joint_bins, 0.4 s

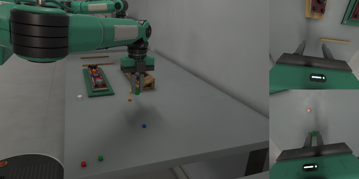R joints 84 54 -90 100 -95 85 -43, 592 -311 879, 0 0 -100, 100 0 0, 17. L joints 86 45 -83 83 86 -94 -56, 677 310 944, 0 1 -100, -100 7 0, 60. Torso joints 591. Base. Camera 374 -1029 1179, 26 89 -37, 96 -28 0

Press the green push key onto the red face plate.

129 99 126 146 125 132 174 18 129 128 128 128 128 127 128 138 126 128 128 128
